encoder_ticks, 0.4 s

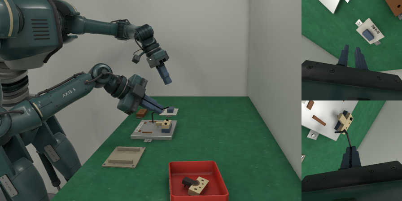R joints 19 29 -40 116 14 -59 85, 506 -78 103, 74 37 -57, 21 67 71, 3. L joints 78 52 -87 114 -121 75 -86, 499 201 144, 42 -3 -91, -44 87 -23, 18. Torso joints 416. Base. Camera 654 -930 336, -19 95 -23, 98 19 -4
2269,2373,1595,3372,2208,1382,3020,3,2933,2641,1063,3344,667,2896,1074,18,416,0,0,2048

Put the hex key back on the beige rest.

2327,2466,1544,3397,2313,1373,2869,0,2933,2641,1063,3344,667,2897,1075,18,416,0,0,2048
